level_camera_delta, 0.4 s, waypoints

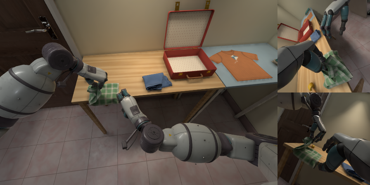R -89 527 311, -42 70 58, -22 -70 68, 55, tips 21 20 153, 30 96 154, 6 96 154. L -223 496 408, -19 96 21, -96 -14 -23, 0, tips 19 -47 154, 30 -61 154, 3 -61 154. Base. Head -6 54. Camera 599, 0 81 59, 100 0 0

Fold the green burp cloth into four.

R510500500500500500501t500500500i500501500m500500500 L503503501499501503500t506462483i497524489m504512494 B501500500
